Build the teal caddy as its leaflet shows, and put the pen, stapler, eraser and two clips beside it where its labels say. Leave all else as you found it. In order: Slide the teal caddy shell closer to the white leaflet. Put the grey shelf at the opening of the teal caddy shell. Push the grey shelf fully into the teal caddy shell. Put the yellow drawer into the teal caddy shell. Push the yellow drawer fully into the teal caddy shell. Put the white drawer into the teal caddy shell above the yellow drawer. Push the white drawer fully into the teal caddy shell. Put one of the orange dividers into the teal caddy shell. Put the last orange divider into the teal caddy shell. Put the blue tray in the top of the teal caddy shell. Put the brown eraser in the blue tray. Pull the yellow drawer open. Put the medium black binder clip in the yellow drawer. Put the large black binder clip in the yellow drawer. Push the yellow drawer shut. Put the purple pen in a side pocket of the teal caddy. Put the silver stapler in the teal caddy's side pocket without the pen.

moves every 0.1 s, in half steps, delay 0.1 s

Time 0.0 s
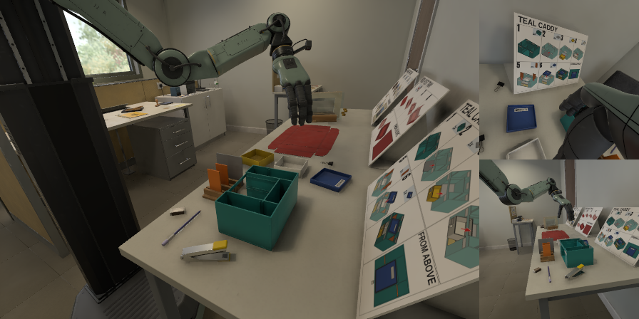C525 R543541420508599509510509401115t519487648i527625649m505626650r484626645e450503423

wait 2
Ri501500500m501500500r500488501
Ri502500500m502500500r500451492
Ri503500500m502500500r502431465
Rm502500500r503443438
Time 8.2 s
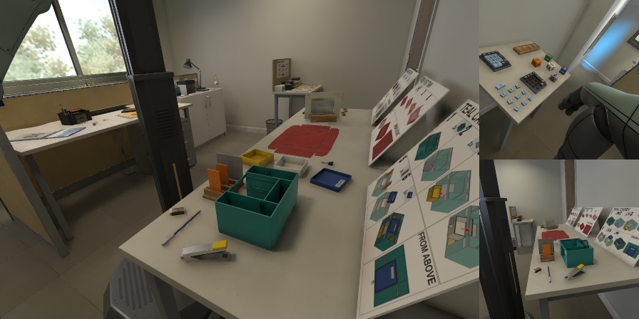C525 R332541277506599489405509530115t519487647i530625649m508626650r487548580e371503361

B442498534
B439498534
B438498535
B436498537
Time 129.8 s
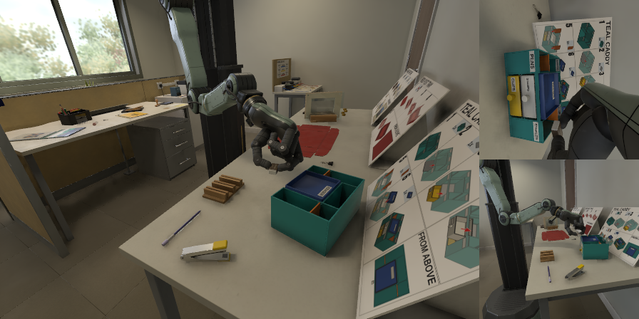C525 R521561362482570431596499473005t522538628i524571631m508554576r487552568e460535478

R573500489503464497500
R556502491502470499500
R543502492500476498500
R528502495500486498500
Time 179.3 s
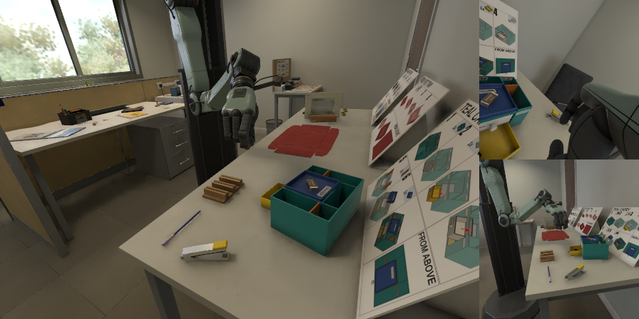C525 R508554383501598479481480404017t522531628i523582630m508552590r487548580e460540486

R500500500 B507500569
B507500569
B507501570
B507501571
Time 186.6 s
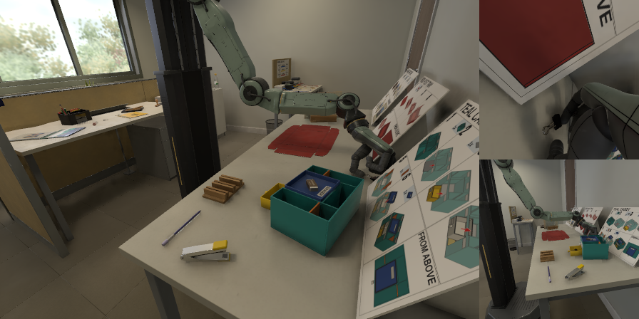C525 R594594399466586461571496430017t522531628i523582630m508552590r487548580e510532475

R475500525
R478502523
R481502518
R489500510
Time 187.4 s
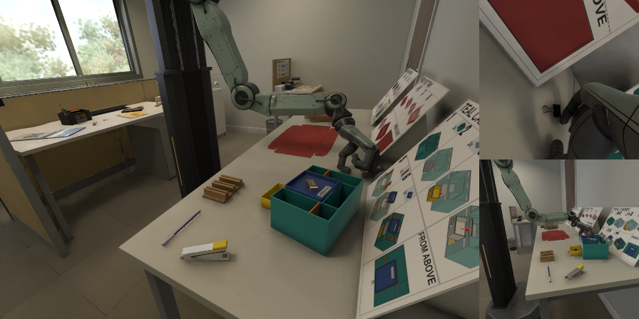C525 R588594405466586461571497430017t522531628i523582630m508552590r487548580e504535479

R494462500
R494448500504494499500
R496446501509488496500
R506456500518476492500
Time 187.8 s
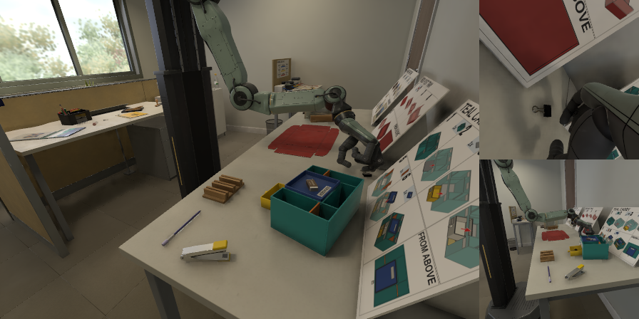C525 R588585406468587462573497432017t522531628i523582630m508552590r487548580e501536479

R515470498525466490500
R521474497528460486500
R524476496530458487500
R524476496530460487500
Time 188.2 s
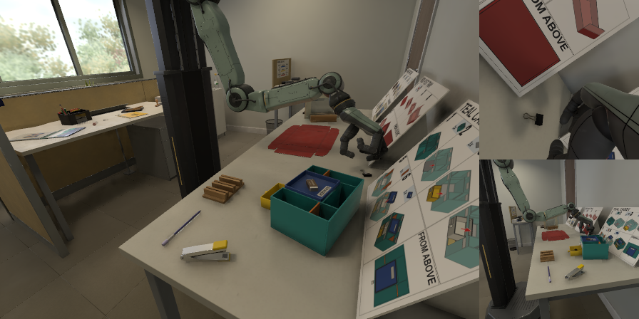C525 R592578406486596475590502457017t522531628i523582630m508552590r487548580e499536475

R524476496531460485500
R521478497529462484500
R517480496526468488500
R514486495521474491500
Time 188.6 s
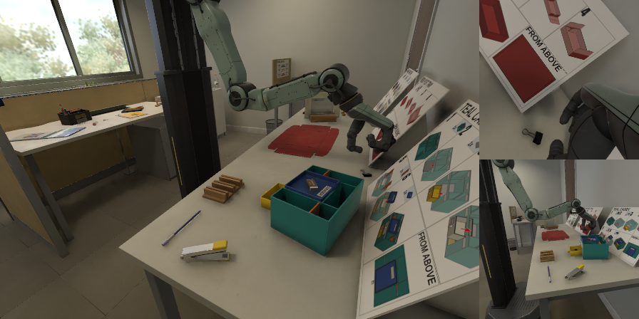C525 R597573406500600492599499484017t522531628i523582630m508552590r487548580e502533465

R511490497514482493500
R507494498509490496500
hold
hold
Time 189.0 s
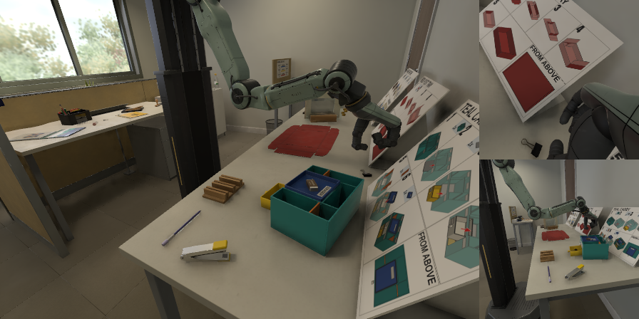C525 R599572406504600500600496493017t522531628i523582630m508552590r487548580e504530461

hold
hold
R500526502
R498554501500498500500
R498570501
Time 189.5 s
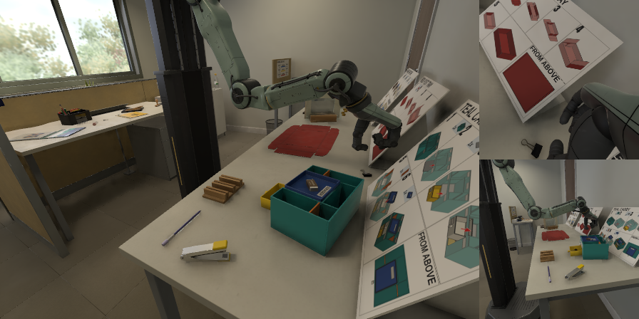C525 R599576406504600500600496493017t522531628i523582630m508552590r487548580e504531461

R498570500
R500564502499500498500
R500552502
R500540500
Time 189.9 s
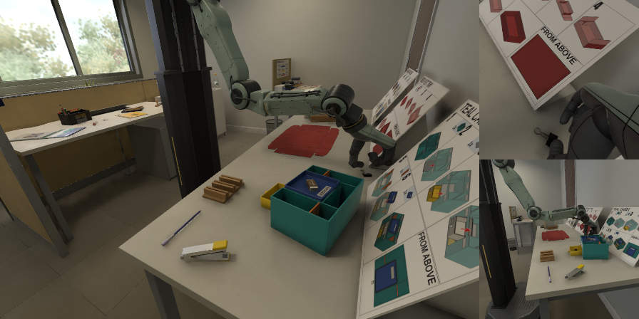C525 R599590406504600500600496494017t522531628i523582630m508552590r487548580e503531462

R500530500
R500516500
hold
R498504500t500500501
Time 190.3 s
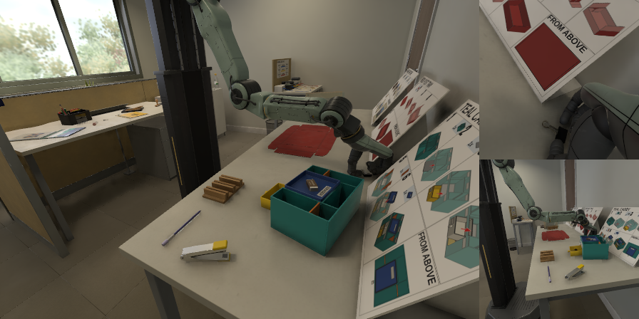C525 R599595406505600500600495494017t522531628i523582630m508552590r487548580e503531462

hold
Rt500501501i500499500
R500502500t500504501i500495500
hold
Ri500495500
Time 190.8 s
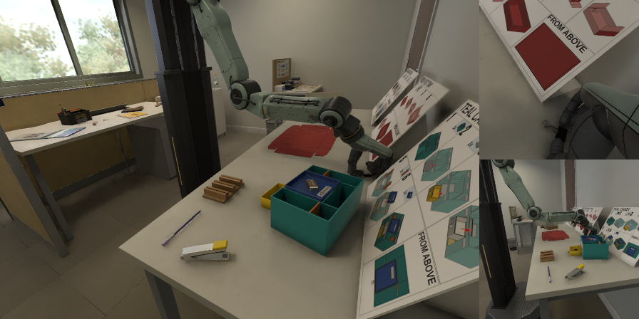C525 R599595406504600499600496494011t522534628i523577630m508552590r487548580e503531462

Rt500502500i501495500
Ri501495500
Rt500502500i501495500
Rt500499500i500499500r500500499
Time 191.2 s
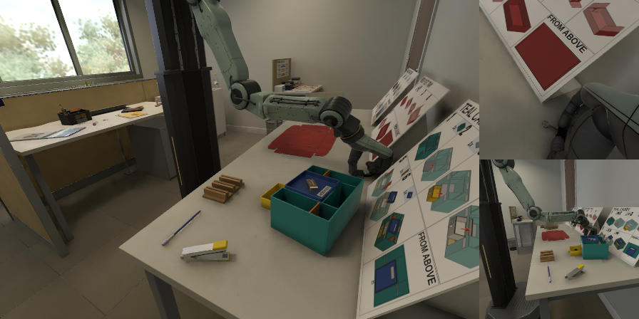C525 R599595406505600499600495494008t522536628i524573631m508552590r487548580e503531462

Rt500502499i500498498m500500497r500500497
Rm500499496r500500496
Rt500504499i500497499m500500496r500500496
Rm500500496r500500497
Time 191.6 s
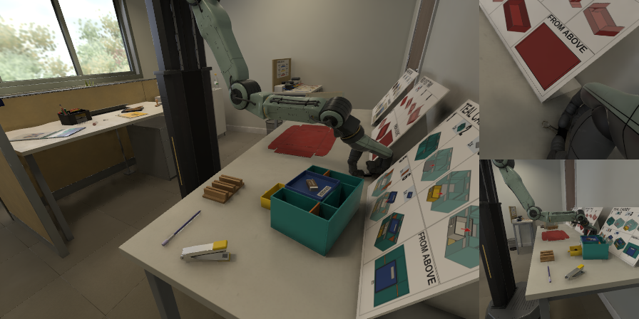C525 R599595406505600499600495494007t522537628i524574630m508552586r487549576e503531462

Rm500500497r500501497
Ri501496499m500500497
Rt501503499i501495498m500501497r500501498
Rt501504499m500500497r500501497
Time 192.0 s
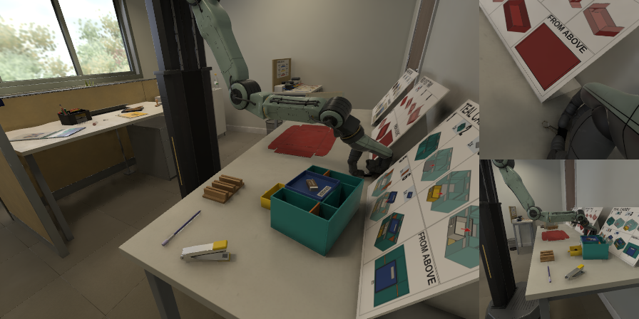C525 R599595406505600499600495494007t523537628i524573630m508553581r487550572e503531462

Ri501494498m500500497
Rm500500497r500501497
hold
Rm500501498r499501498
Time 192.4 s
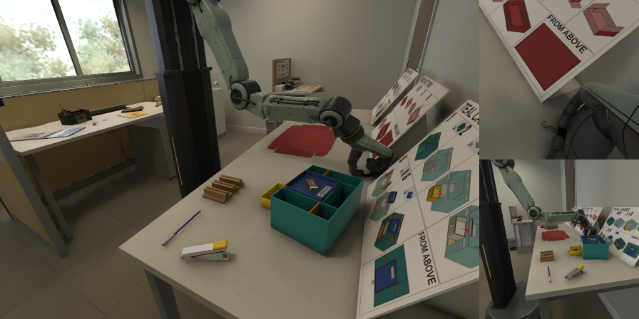C525 R599595406505600499600495494007t523537628i524573631m508553577r486551569e503531462

hold
hold
R500494500
R500484500
R500474500t500505498m500501499
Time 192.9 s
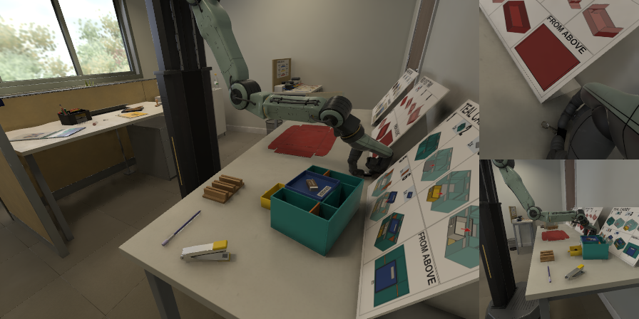C525 R599593406505600499600495494007t523537628i524572630m508554577r486552568e503531462

R500468502t500504499i500497499m500500501r500500501
R500464500m500499502r501499502
R500466500m500499503r501499503
R500480500
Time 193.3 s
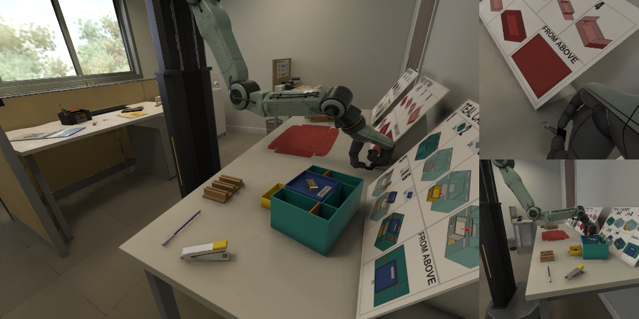C525 R599586406505600499600495494006t522537628i524572631m508553578r487551570e503531462

R500494500
Rt500503499i501496498m500500502
hold
R496496499500498500500
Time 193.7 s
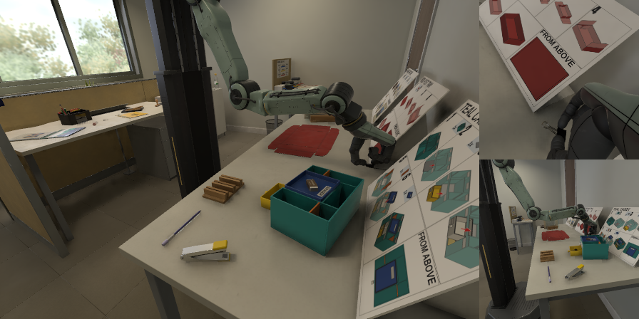C525 R599586406505600499600495494006t522537628i524572631m508553581r487551571e503531462

R478484490494492499500
R455470483489488495500
R434458475483482494500
R421450470479478495500
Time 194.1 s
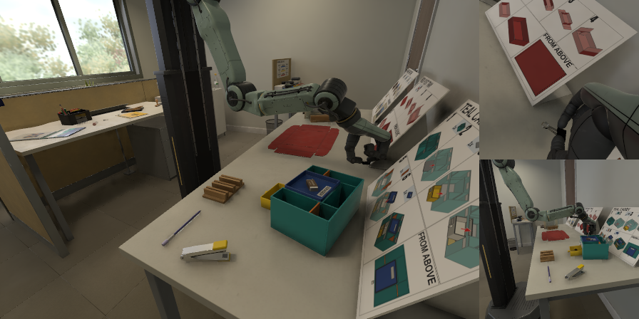C525 R590580403508599492600492503006t522537628i524572631m508553581r487551571e497534464

R410444463475474494500
R403442459473472491500
R399440458471470491500
R395444457471470493500
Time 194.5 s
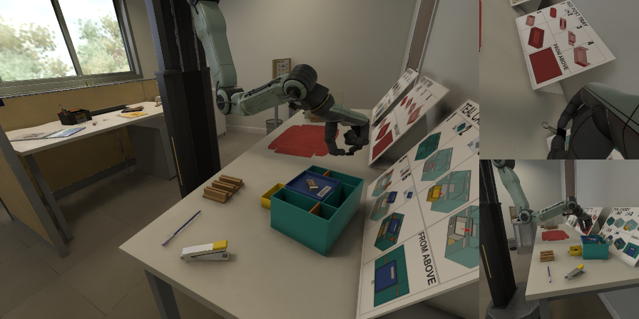C525 R570566393519595474596488526006t522537628i524572631m508553581r487551571e487537466

R393448457471470493500
R392454454471470493500
R390466452471470493500
R388484452469468492500
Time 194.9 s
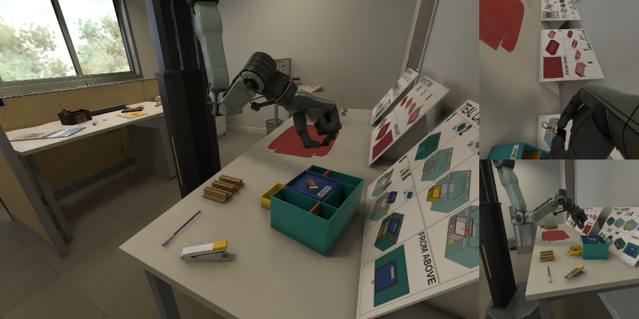C525 R547556383533585459587490549006t522537628i524572631m508553581r487551571e479537465

R400522456473472493500
R416556465476478496500
R435568471482482498500
R450562479486486497500
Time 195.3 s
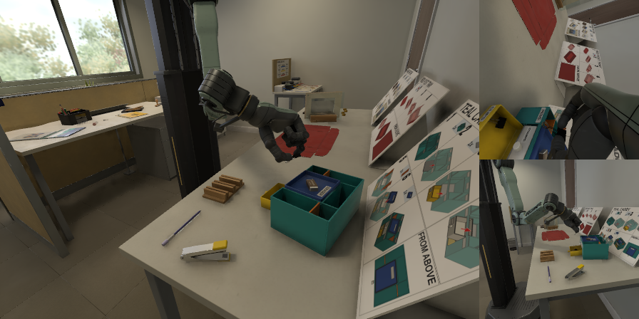C525 R528564375546575451575497566006t522537628i524572631m508553581r487551571e473537463

R463548484490490498500
R474534489492494500500
R485518492
hold
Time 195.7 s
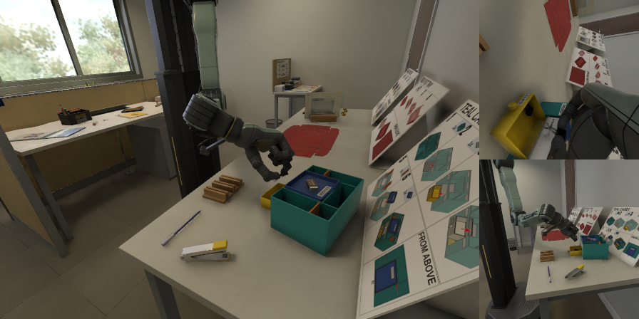C525 R522572372550571450572500570006t522537628i524572631m508553581r487551571e472537463

R500500500500500502500
hold
R500504500
R502524499500498500500
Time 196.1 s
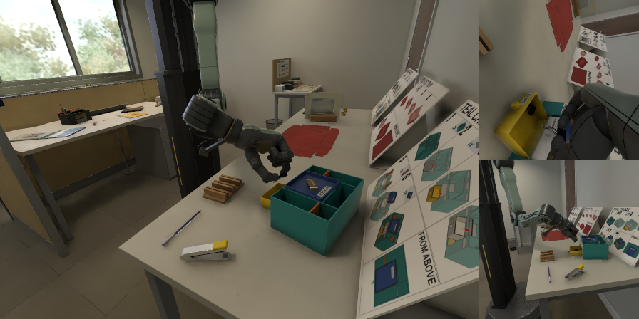C525 R522573372549571449572500570006t522537628i524572631m508553581r487551571e472537463

R505544497500496500500
R505546497
R502538499
R502532500500500500500
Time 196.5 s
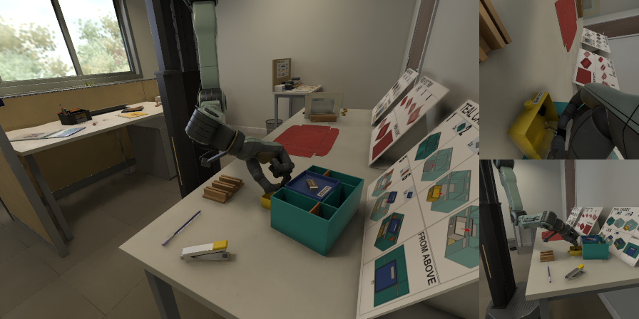C525 R523583372550571450570500571006t522537628i524572631m508553581r487551571e472537461

R502524500
R500514500
hold
hold
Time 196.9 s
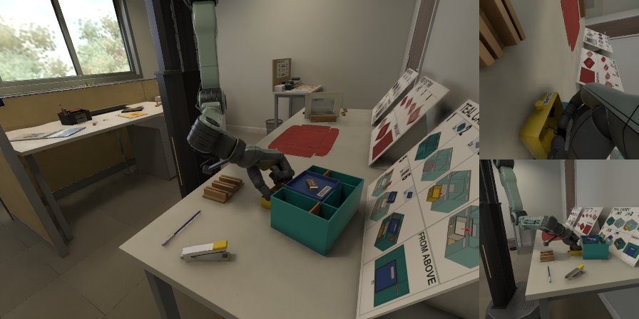C525 R523585372550571450570500571006t522537628i524572631m508553581r487551571e472537461

hold
Rt500501500i500498499
Rt499500500i500499500
Rt500499500i500501500
hold
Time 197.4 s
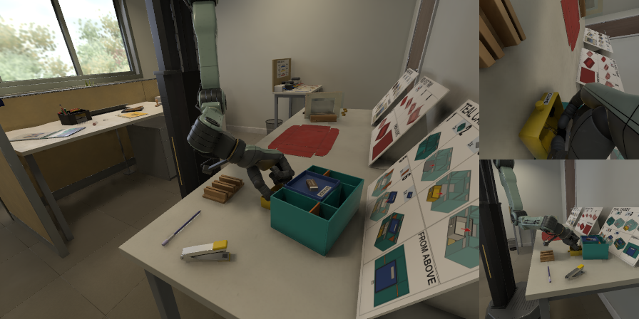C525 R523585372550571450570500571007t522537629i524572631m508553581r487551571e472537461

Rt500499500i500502500
Rt500497500i499505500m500500503r500499503
Rt500496500i499506500m500499505r500498505
Rt500498500m500500506r500499506
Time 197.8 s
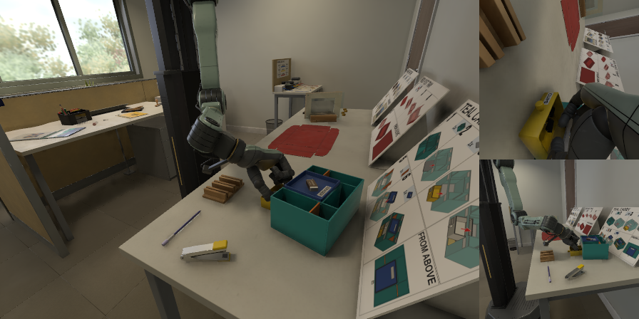C525 R523585372550571450570500571013t522533629i523578631m508552585r487549575e472537461

Rm500500505r500499505
hold
Rm500500502r500500502
hold
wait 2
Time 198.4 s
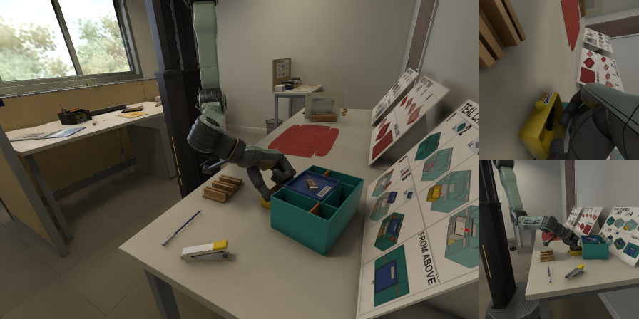C525 R523585372550571450570500571013t522533629i523579631m508552589r487549580e472537461

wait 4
R500472500t500503500i500496499
R500446502t501505500i501494499
R492440506508508502500
R487450511517518506500t500503500i501495500
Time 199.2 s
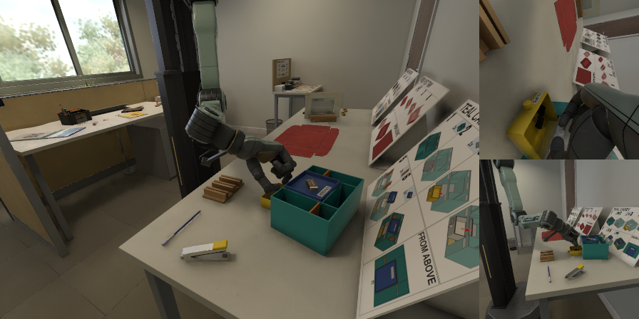C525 R522576372548572451572499569007t523537629i524574630m508552589r487549580e472537462

R480472516526528513500i501496500
R475492518533534516500t499501500i500496500
R470500521534538519500t500502500i500495500
R470502521536540519500t500504500
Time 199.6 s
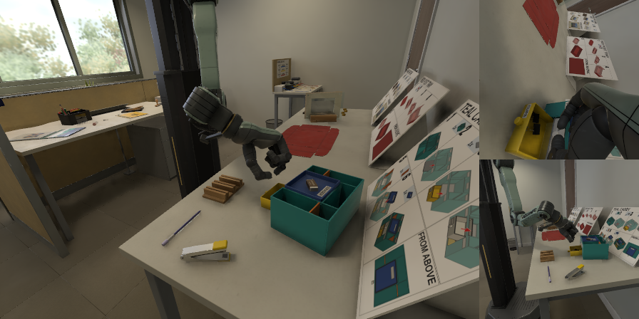C525 R516573377528587459587495549002t522539629i524569630m508552589r487549580e472538465

R472502520535542517500t500504500i500495500
R477502517533542516500t500504500i501495500
R482502514533544518500t500504500
R485504511531546518500t500504500i500498500
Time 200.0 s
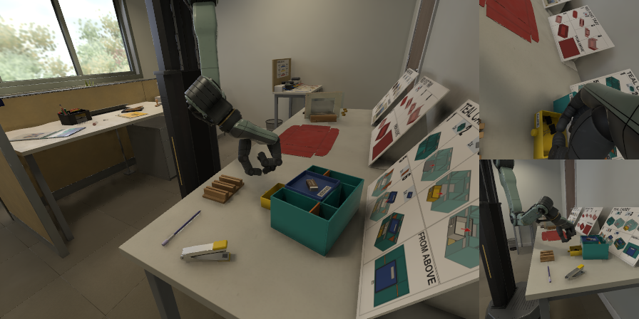C525 R510574381505598478599499517000t522544629i525563631m508552589r487549580e472538467

R487504509527548515500t500504500
R492504506525548515500t500505500
R497504503523550516500t500501499i500498499
R500504502519552515500t501503498i501495498m500500498r500500498
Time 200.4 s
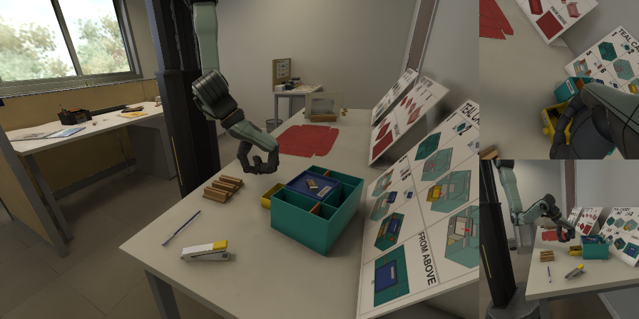C525 R507575384489599500597511481000t522548629i525563631m508552589r487549580e473538467

R500506502517552513500t501505496i501493496m500499496r500500496
R499506504516554510500t501506497i501494497
R500506502512556509500m500500496r500500497
R500506502508556510500m500500496r500500497
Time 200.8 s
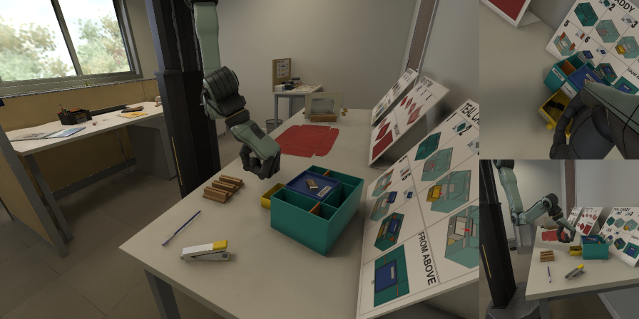C525 R507577385484597519577524441000t522548629i525561630m508552584r487549575e475539469

R500504502506556508500m500500496r500500497
R500504502502556507500m500500496r500500497
R499506504501556504500m500500496r500501497
R499506504500556502500m500500496r500501497
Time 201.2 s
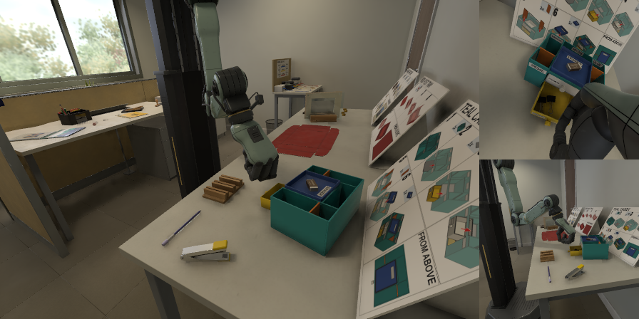C525 R507578386489596527549529417000t522548629i525561630m508552579r487549571e475539473

R499504504496556501500m500501497r500501497
R501504504492556500500
R500506506490556498500m500502499r499501498
R499506506489556495500m500501499r499502499
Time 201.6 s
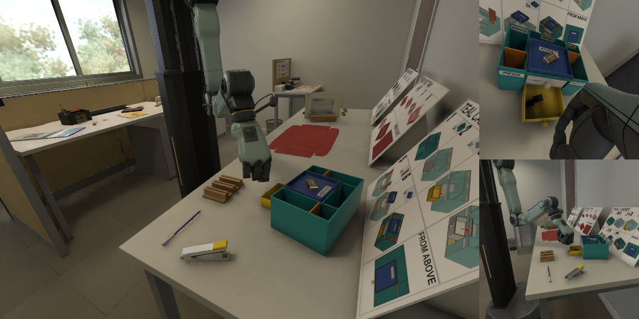C525 R507579387502597524509524403000t522548629i525561630m508553576r487550568e474541480

R500506506485554492500
R500506508484554492500
R500506510482552489500
R500506508479552486500
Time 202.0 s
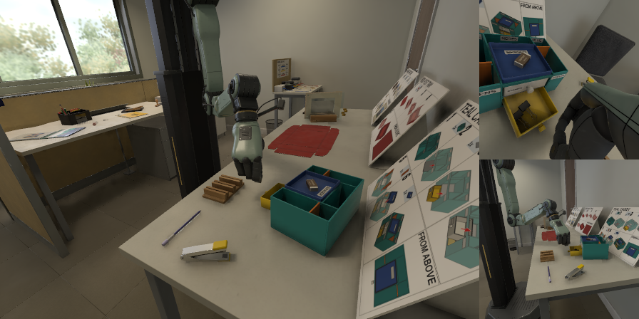C525 R508580388516598509471513405000t522548629i525561630m508554576r486552568e472541490

R502506509477550484500
R502508509476548482500
R502508509474544481500
R502508509475540484500
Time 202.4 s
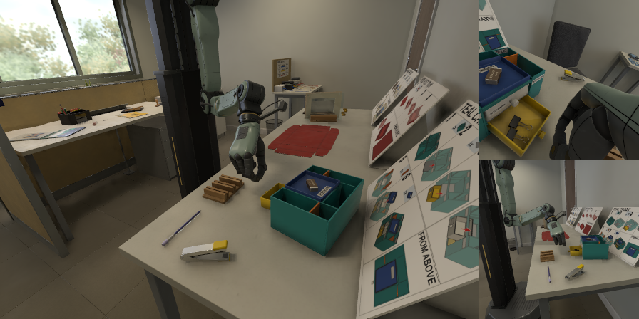C525 R508581388527595483439503420000t522548629i525561630m508554576r486552568e467541499

R502506509479534484500
R502506507481528485500
R501506504486522490500
R501502502489516493500
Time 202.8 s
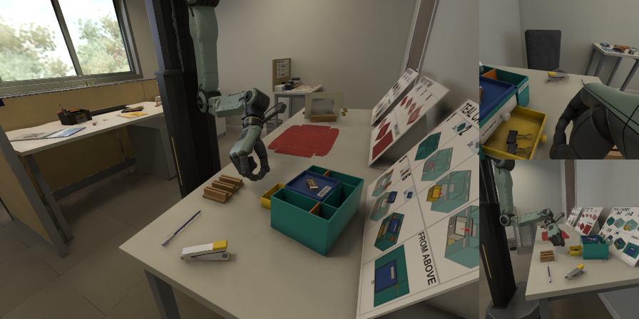C525 R509582389530587462423499437000t522548629i525561630m508554576r486552568e463541503

hold
hold
R500502500
hold
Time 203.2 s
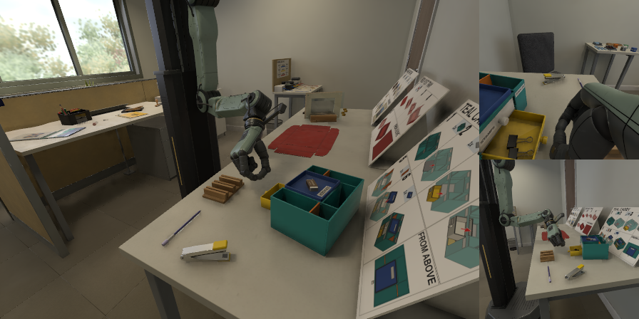C525 R509582389530587460421499438000t522548629i525561630m508554576r486552568e463541503

hold
hold
R500526498500502498500
R500550494
R503550488
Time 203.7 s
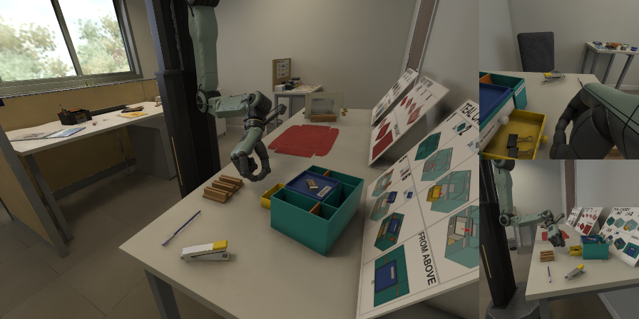C525 R509586389531587460421500439000t522548629i525561630m508554576r486552568e463541503

R510538486
R519520480
R528506478
R535498476
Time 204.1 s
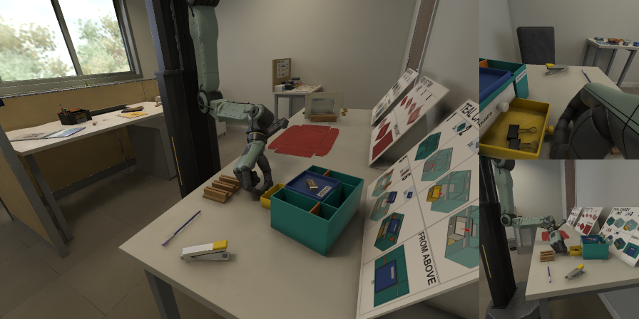C525 R513593384531586460421500439000t522548629i525561630m508554576r486552568e467541498

R538496472
R536496472
R532496471
R528496472
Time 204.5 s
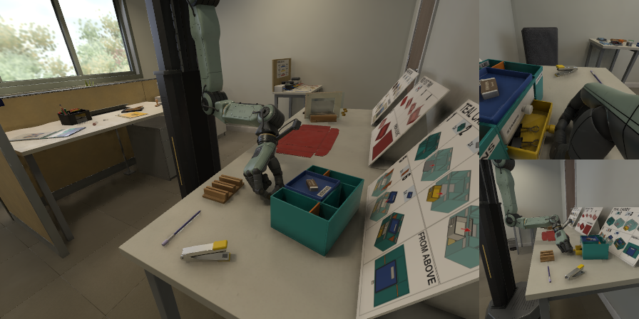C525 R521593378531586460421500439000t522548629i525561630m508554576r486552568e472541490

R525498475
R519500482
R514498487
R508498494
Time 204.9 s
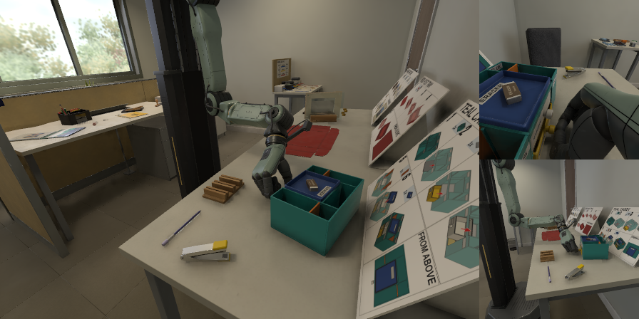C525 R525592374531587460421500439000t522548629i525561630m508554576r486552568e476541485

hold
hold
R489490512
R478480523
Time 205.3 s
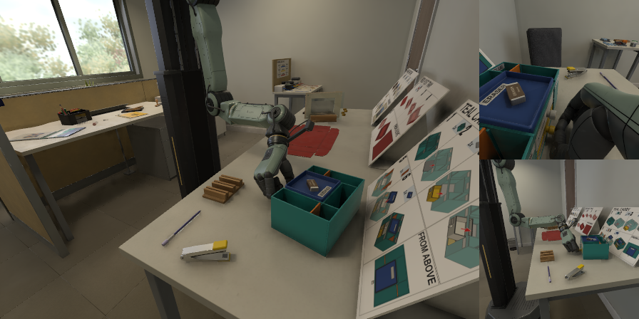C525 R525592374531586460421500439000t522548629i525561630m508554576r486552568e476541486

R476468523
R482458516
R489460510
R492472506
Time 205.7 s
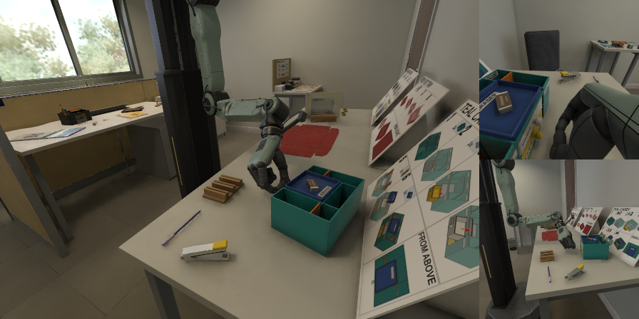C525 R521584378531586460421500439000t522548629i525561630m508554576r486552568e472541491

R495484503
hold
hold
hold
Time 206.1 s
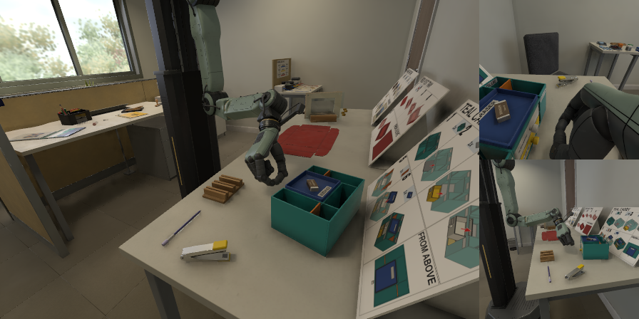C525 R520581379531586460421500439000t522548629i525561630m508554576r486552568e472541491

R485496500502512500500
R468490502502524500500t500501498i500500498m500500502r501499502
R454486501502534500500t500494500i499509500m500499505r501497508
R447486499504540501500t500488501i498515500m500497510r500499508
